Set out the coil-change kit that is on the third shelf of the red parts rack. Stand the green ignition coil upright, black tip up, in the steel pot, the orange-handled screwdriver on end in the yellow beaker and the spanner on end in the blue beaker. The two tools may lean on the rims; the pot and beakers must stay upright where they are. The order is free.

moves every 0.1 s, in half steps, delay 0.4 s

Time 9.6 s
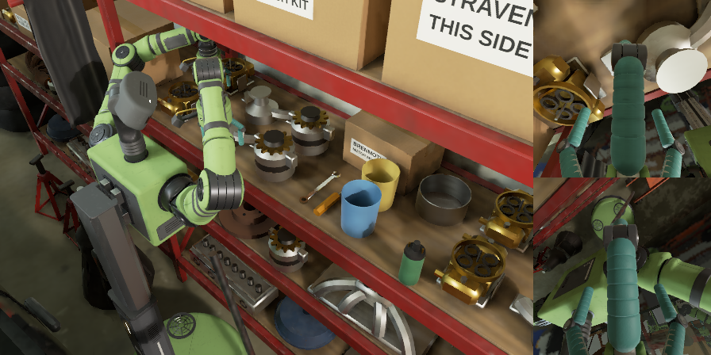C543 R461701495500600500572500430102e469680435 L440741630500600500572500430102e374702619

hold
R507502496500504500500
R516504492501508497500e497506490
R538508482503520493500e490514476
R562514472504532488500e486522464
R587520459509546483500e488534453
R607524450510556482500e495544449
R619526445514562480500e490546448
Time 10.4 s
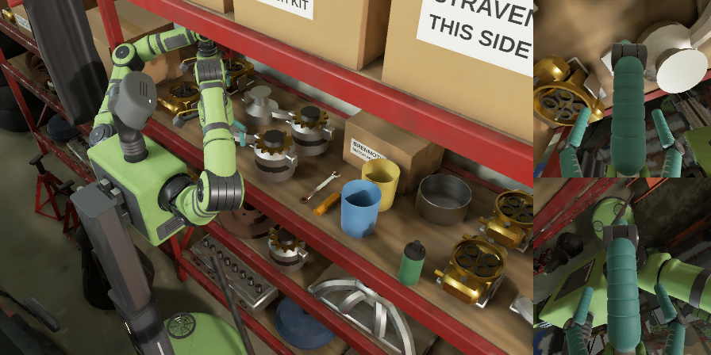C543 R463702494501600500570500428102e469680434 L440741630500600500572500430102e374702619

R622528443516566481500e473540451
R625528444518566480500e466536455
R624526442521566480488e460530461
R624526442523564479500e475532466
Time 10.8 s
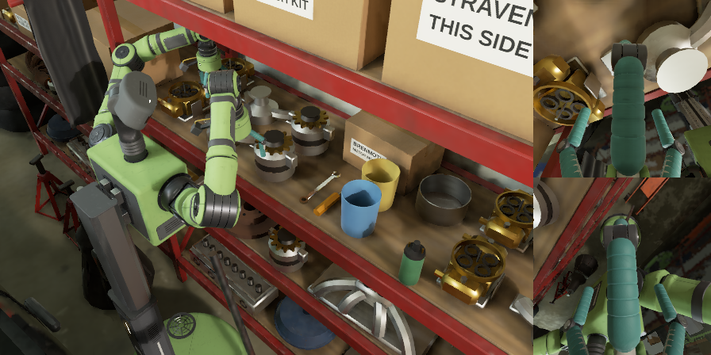C543 R475704488509600503551498414102e467685427 L440741630500600500572500430102e374702619

R624526442524564481500e489536469
R624526442526562482500e503542475
R627526443527562484500e508542479
R627528443530562484500e509540480
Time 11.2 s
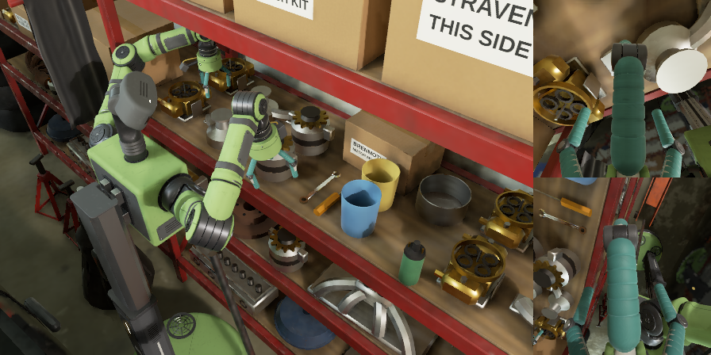C543 R499710477523597509510507401098e463692419 L440741630500600500572500430102e374702619

R625528444533562485500
R625526444535560484500
R625526444537558485500
R625528444538556486500
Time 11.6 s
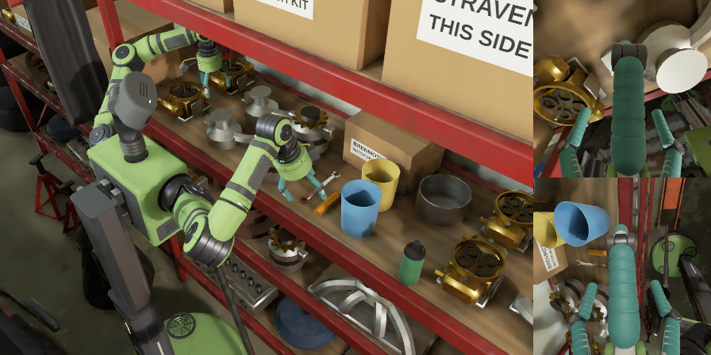C543 R521715466536592513474523406090e462699415 L440741630500600500572500430102e374702619

R625530444539556488500
R624534447540554490500
R625536448542552489500
R614542457538544489500
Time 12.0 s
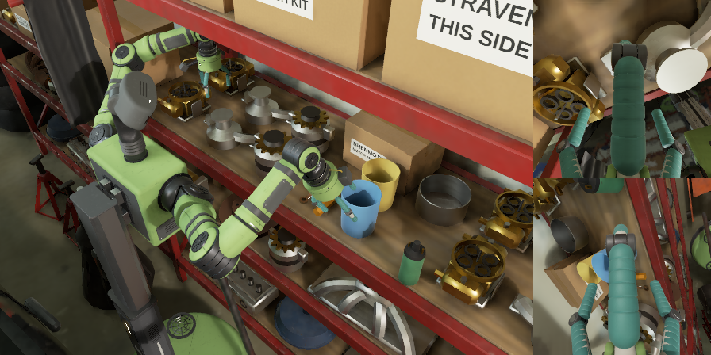C543 R542719456549586517447544427090e465706412 L440741630500600500572500430102e374702619

R602546467532534490500
R576544480522524494500
R551536492
R526524501
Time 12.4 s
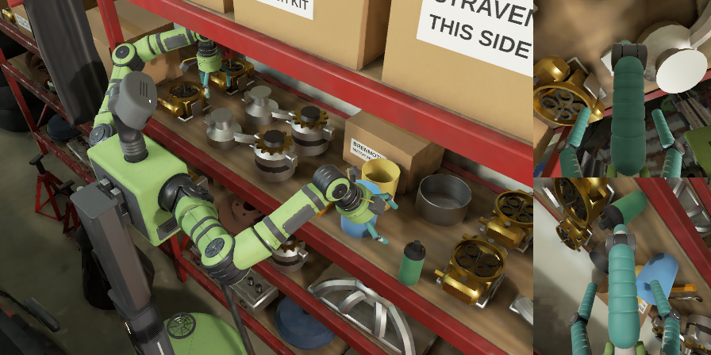C543 R563726447559578520432562460090e470711412 L440741630500600500572500430102e374702619

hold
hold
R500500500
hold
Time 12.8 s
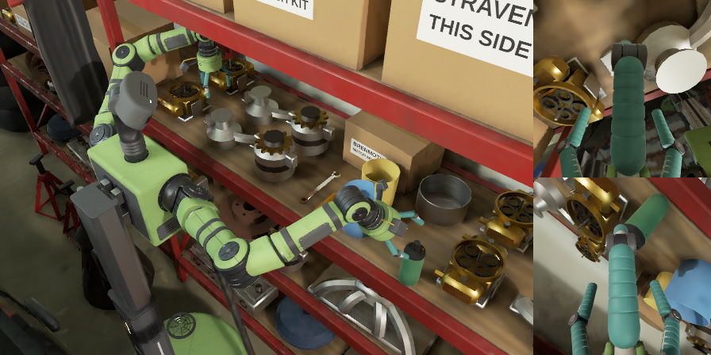C543 R576733443564574521430568477090e476716413 L441741630500600500572500430102e374702619

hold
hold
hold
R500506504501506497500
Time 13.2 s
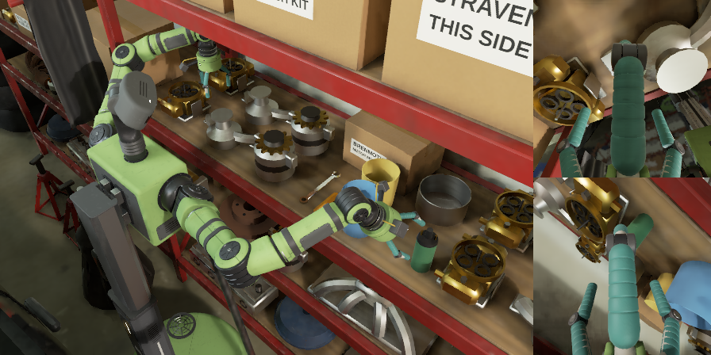C543 R576734444565573521430568477090e477716413 L440741630500600500572500430102e374702619

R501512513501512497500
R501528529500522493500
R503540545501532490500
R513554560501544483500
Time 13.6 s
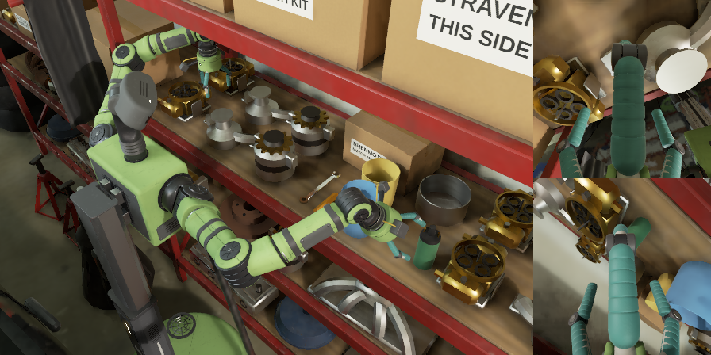C543 R577734443565573521430568478090e477716413 L440741630500600500572500430102e374702619

R527556568503552477500e540502525
R559540556504546476500
R590518533504536479500
R599516506502524487500
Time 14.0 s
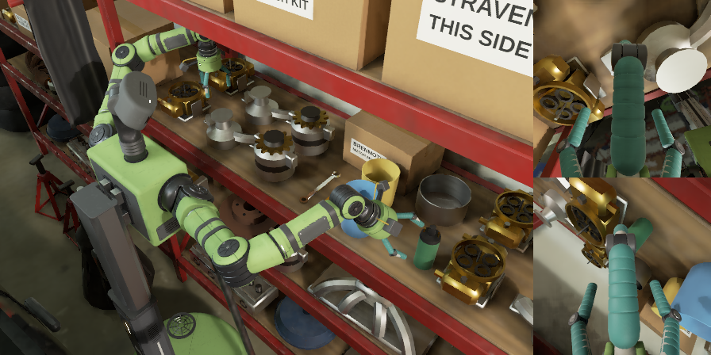C543 R577738447569571513430570486090e475715413 L440741630500600500572500430102e374702619

R585528494500514493500
R559534490500508496500
R538530493
R520522498
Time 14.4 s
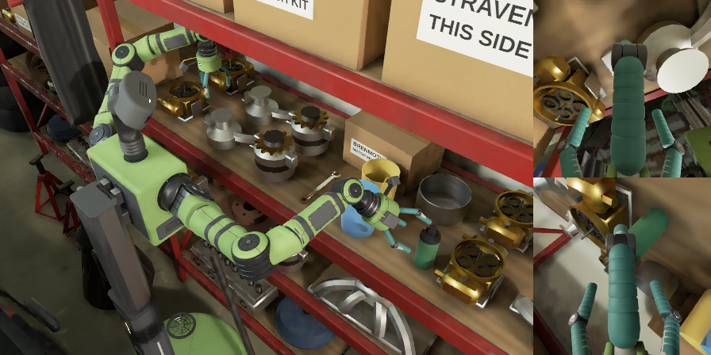C543 R588745457579561492440579506090e485718419 L440741630500600500572500430102e374702619

R511516498500500500460
R506510499500500500460
R503504498500500500460
R502502496500500500467
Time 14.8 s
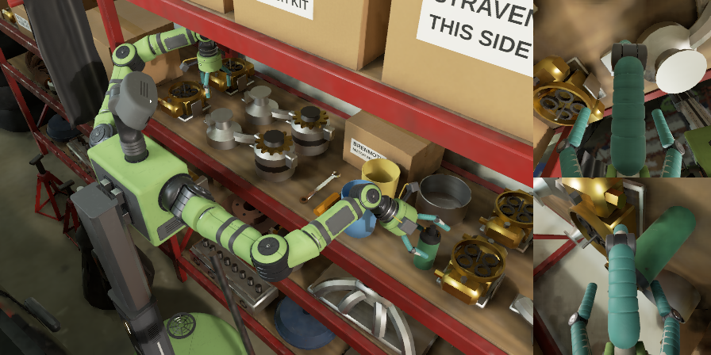C543 R598751456580559489442581509090e494727425 L440741630500600500572500430102e374702619

hold
hold
hold
hold
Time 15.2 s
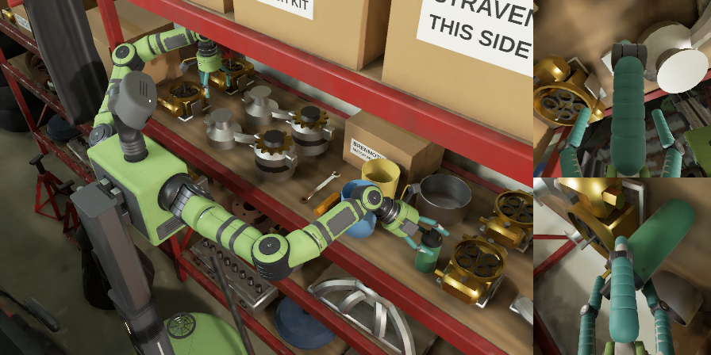C543 R599752456580558488442581509061e495728425 L440741630500600500572500430102e374702619

R501498497
R501486502
R498466513
R496444528
R493426555501498497500
R490426581501494497500
R496426598501492497500
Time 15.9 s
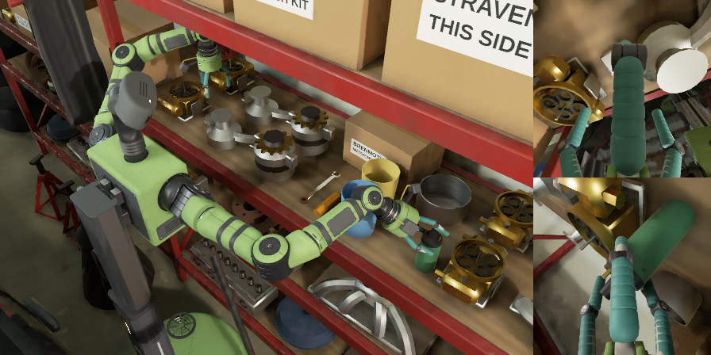C543 R599752456580559489442581509061e495728425 L440741630500600500572500430102e374702619

R504432605501492497500
R514440597501492497500
R516448581501492497500
R512460556501494497500
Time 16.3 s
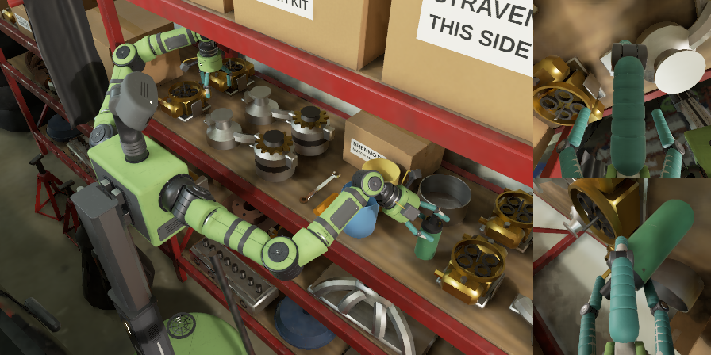C543 R599743463579560490441580508061e502736432 L441741630500600500572500430102e374702619

R507470535501494497500
R500482516
hold
R497494502
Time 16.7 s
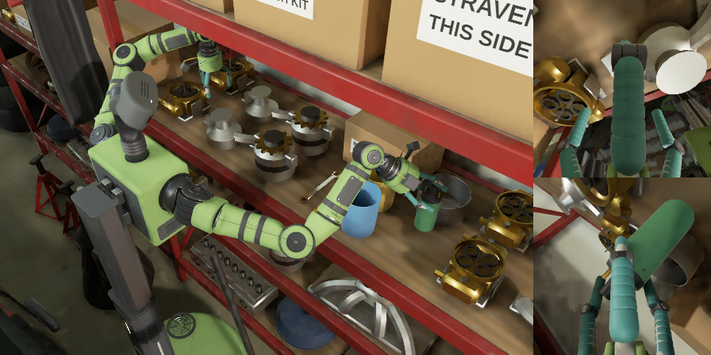C543 R601734478580560493440580506061e511742451 L441741630500600500572500430102e374702619

hold
hold
hold
hold
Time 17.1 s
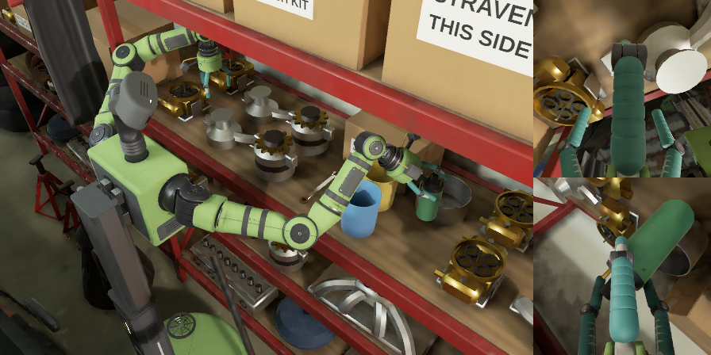C543 R603730484580559495441581504061e513741456 L441741630500600500572500430102e374702619

hold
R493492500
hold
hold
hold
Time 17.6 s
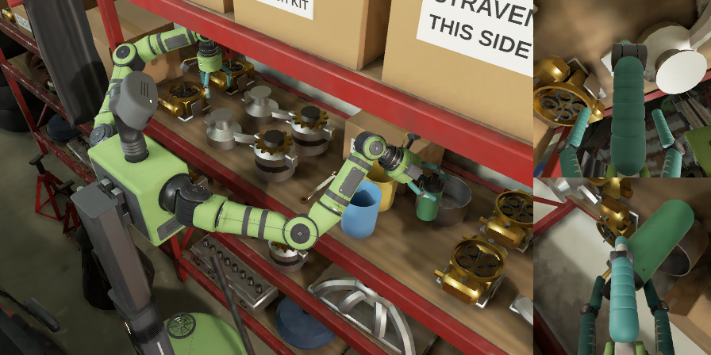C543 R603730485580559495441581504061e513741456 L441741630500600500572500430102e374702619

R498490508
R504486519499498498500
R515478540499494498500
R526472559499490498500e513468548
R538470582502484499500e512450563 Le500500500
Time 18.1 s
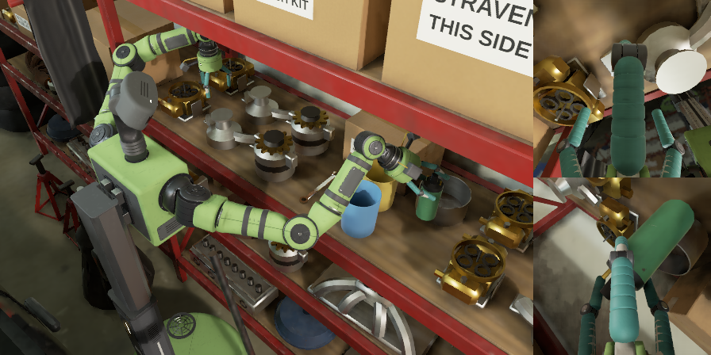C543 R603730485580559495441581504061e513741456 L441741630500600500572500430102e374702619

R549476594502480499500e509440574
R559498598502474499500e505446579
R561526587501470497500
R549560559501462497500
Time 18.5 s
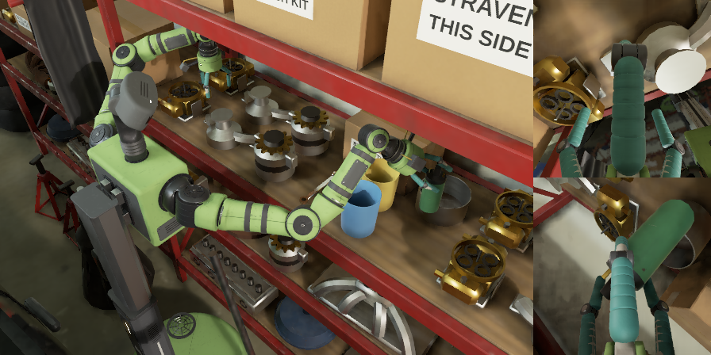C543 R606727490581559497441581502061e515738462 L441741630500600500572500430102e374702619

R532584530501456497500
R513592502499460498500
R497582488499470498500
R490562487500482500500
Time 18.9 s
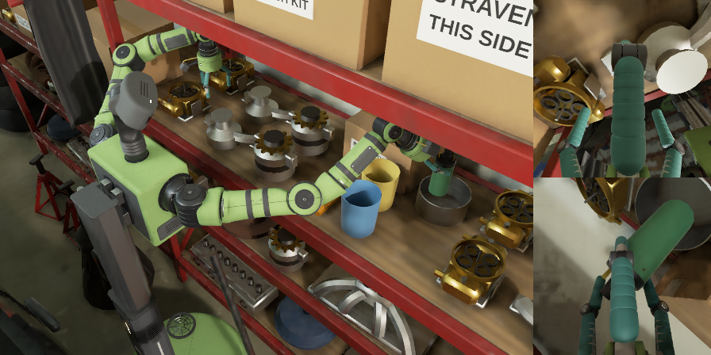C543 R617728507580559511441581493061e516729475 L441741630500600500572500430102e374702619

R489542493
R493526500
R494516501
R496510500
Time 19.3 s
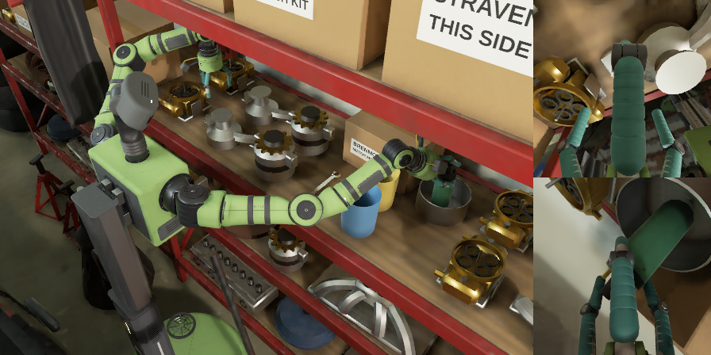C543 R621744509576558528445581480061e516736471 L441741630500600500572500430102e374702619

R496506498
hold
hold
hold
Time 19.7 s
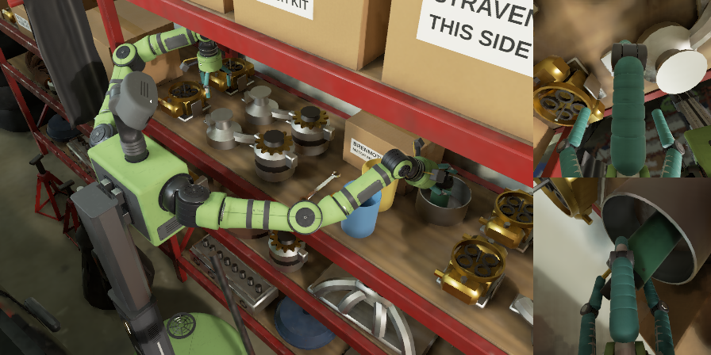C543 R620750509575559530445581479061e516740468 L441741630500600500572500430102e374702619

hold
hold
R499502498500500500515
hold
R497502499
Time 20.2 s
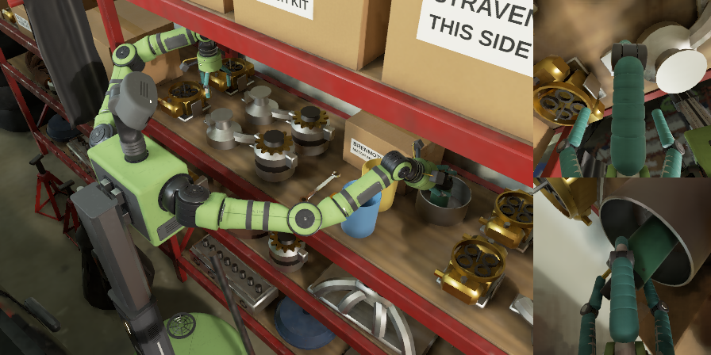C543 R620751508575558530445581479061e515741467 L441741630500600500572500430102e374702619

hold
hold
hold
hold
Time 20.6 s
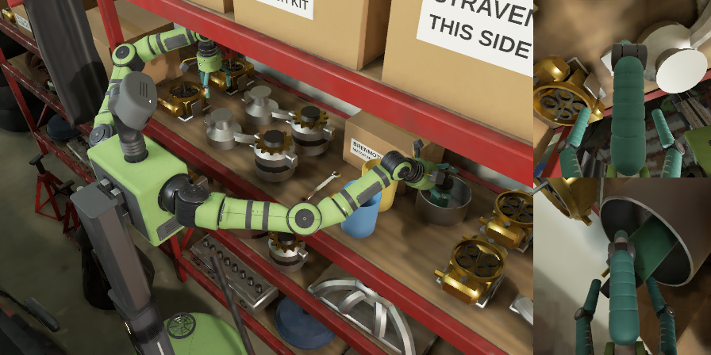C543 R620750508575558530445581479076e515741467 L440741630500600500572500430102e374702619

hold
R500500500
hold
R497496499
R490488495
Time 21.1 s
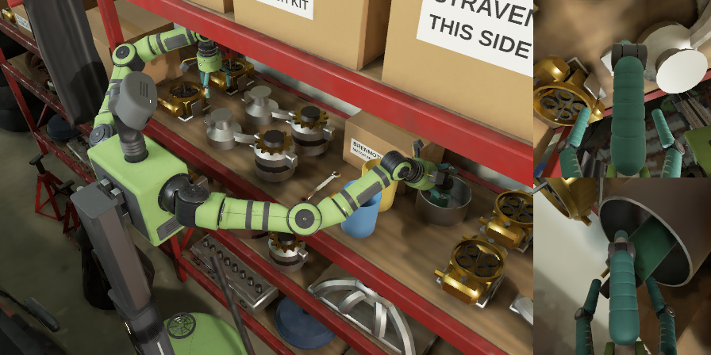C543 R620751508575559530445581479076e515741467 L440741630500600500572500430102e374702619

R478468490497498499500
R463442485494496501500
R453416484489494502500
R446394484484490505500
R443382487480486505500
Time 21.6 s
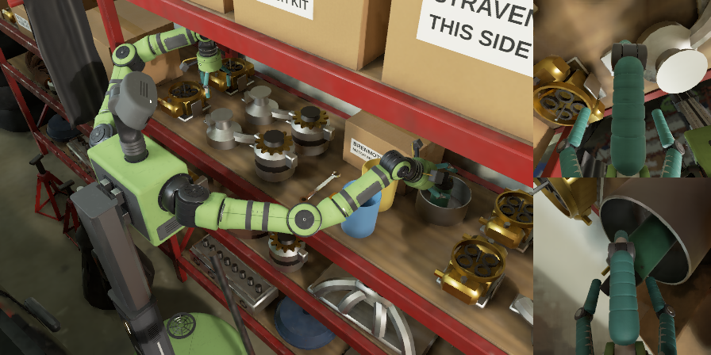C543 R619750508575559530445581479076e515741466 L440741630500600500572500430102e374702619

R439376492474482507500
R426388498469480507500
R407408500464476510500
R386442505462472511492
